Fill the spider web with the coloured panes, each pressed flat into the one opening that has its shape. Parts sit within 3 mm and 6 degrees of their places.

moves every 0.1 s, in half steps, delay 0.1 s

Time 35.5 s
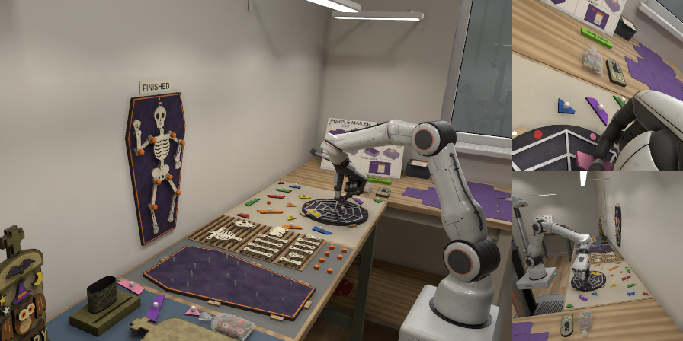C516 R599655671499600499576501565000t524552654i526580656m509564589r485561579l469560572e635562564

R500518498
R502514498
R502510500
R502510498
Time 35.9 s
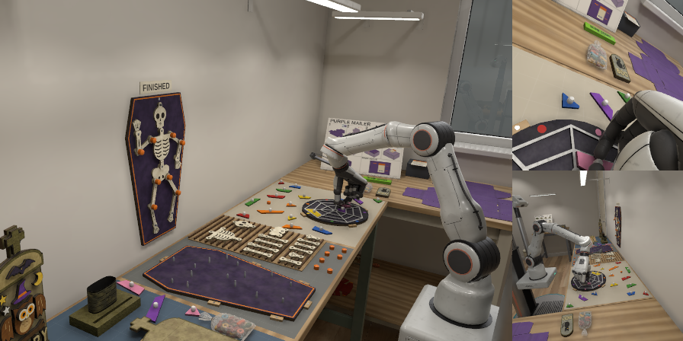C516 R599659671498600499576502566000t524552654i526580656m509564589r485561579l469560572e635562565

R502512498
R500510498
hold
R500506498
hold
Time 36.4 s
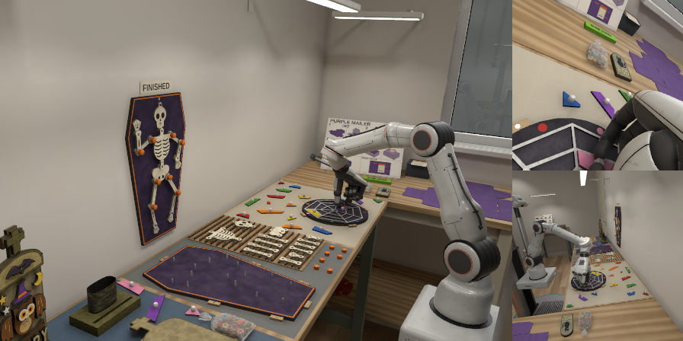C516 R599660671498600499576502565000t524553654i526580655m509564589r485561579l469560572e634563565

Rt500503499i500497500
R500502498t500501500i500499500
R500498498t500499500i500501500
Rt500498500i500501500
Rt500498500i500502500
Rt500497500i500502500
Rt500496500i499504500
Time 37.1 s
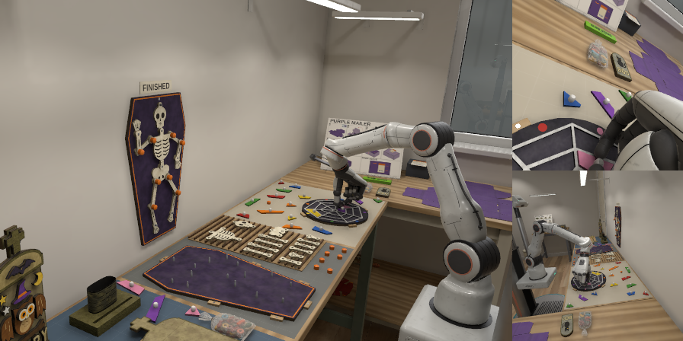C516 R599660671498600499576502566001t524550654i526582656m509564589r485561579l469560572e634563565

Rt500497500i499504500
Rm500499504r500499502l500499502
R502496498t500499501m500499508r501495505l501497507
R502490498t500499501m500499508r501499507l500498505
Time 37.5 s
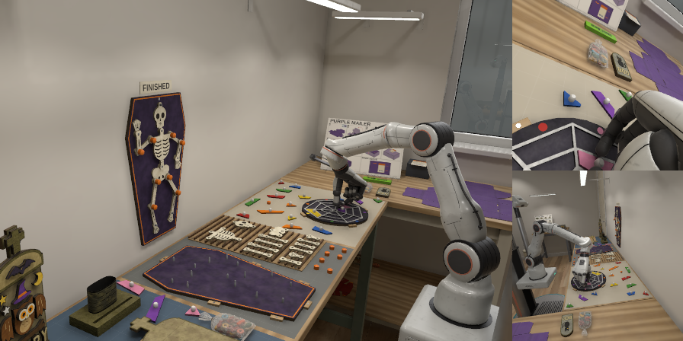C516 R599660671498600499576502566006t524547654i525587656m509563591r485560581l468559573e634563565

R502480498i500501501m499500509r500499505l501498507
R502468500m499499508r499502506l500500504
R506458501500502500500m500498506l501500502
R525460512500510500500m500500503r500500503l501500502
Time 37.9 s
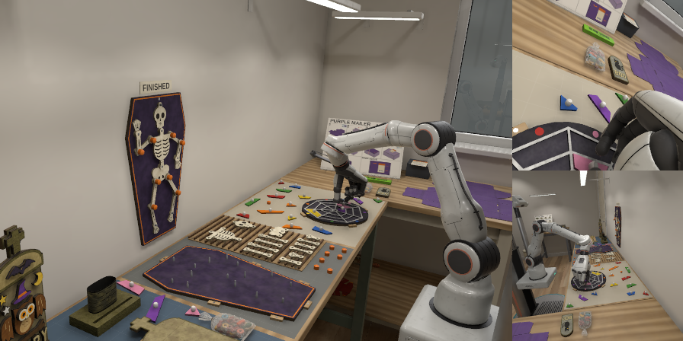C516 R599655671498600499576502565007t524546655i525588657m509562602r486559589l469557581e635562564

R550468524500520500500m500501502r500500502l501500502
R578482539500532498500m500501502r500499502
R601492549500542498500r500499502l501499502
R611502556500546498500
